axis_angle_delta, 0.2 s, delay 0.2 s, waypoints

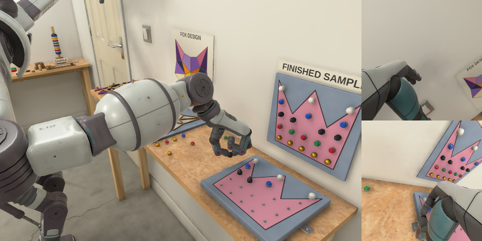R 664 -634 888, -1 1 -100, 88 -47 -1, 0, tips 24 43 134, 27 72 136, 9 56 79. L 561 94 1345, 36 3 -93, -93 1 -36, 119, tips 22 14 152, 30 -130 154, 6 -130 154. Base. Camera 249 -1147 1346, 39 80 -46, 89 -45 -3

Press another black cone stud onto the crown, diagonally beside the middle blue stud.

right position: 0.3 -9.9 -0.1; rotation: -0.02 -0.01 -1.00 6.0; gripper: 0.0; thumb: 0.2 1.2 -0.6; index: 0.2 -1.2 -0.7; middle: 0.0 -0.1 0.1
left position: 0.0 0.0 -0.1; rotation: 0.24 0.97 0.05 0.9
base: 0.0 0.0 0.0
